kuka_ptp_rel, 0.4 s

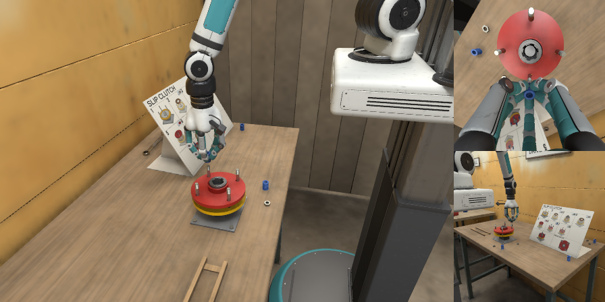R joints -24 38 117 0 25 31, 476 186 165, 0 0 -100, 99 -12 0, 15, tips 0 -16 147, 15 -5 147, 9 12 147, -9 13 147, -14 -5 146. Torso joints 893. Base. Camera 191 834 591, 28 -81 -51, -95 -30 -4

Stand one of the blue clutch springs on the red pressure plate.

PTP_REL {A1 -0.05, A2 2.59, A3 -0.86, A4 0.00, A5 -1.72, A6 0.05}
GRIP(0.3)
SET_little({little_x 0.5, little_y -0.9, little_z 0.9})
